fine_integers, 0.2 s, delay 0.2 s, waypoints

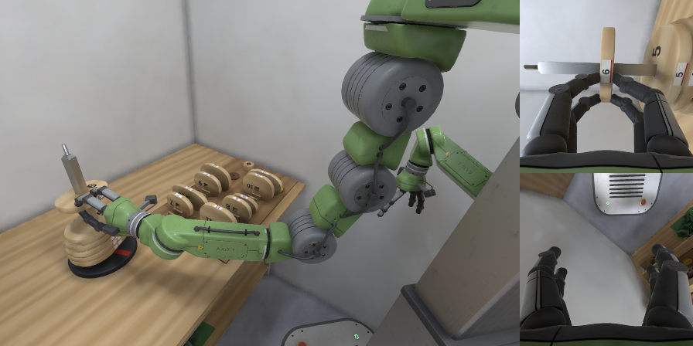R 260 -141 131, 0 0 -100, 0 100 0, 126, tips 18 -74 147, 18 74 147, -18 74 147, -18 -74 147. L 259 776 220, 54 84 -3, -1 -2 -100, 11, tips 18 13 146, 18 -14 145, -18 -15 145, -18 13 145. Base. Camera -273 480 637, 82 -20 -53, -19 -98 8
26010,-14090,13121,-8,-31415,5,12610,1842,-7384,14667,1842,7366,14673,-1842,7366,14673,-1842,-7366,14673,25877,77601,22043,-15495,4531,-4495,1130,1845,1325,14552,1842,-1406,14545,-1842,-1458,14520,-1842,1279,14523,0,0,0

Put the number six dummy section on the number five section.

26014,-14172,13104,-13,-31421,1,12610,1842,-7381,14668,1842,7362,14674,-1842,7362,14674,-1842,-7362,14674,25907,77562,18940,-15316,4411,-4478,0,1845,-1140,13225,1842,2184,12262,-1842,2096,12450,-1842,-2229,12414,-23,-31,-2
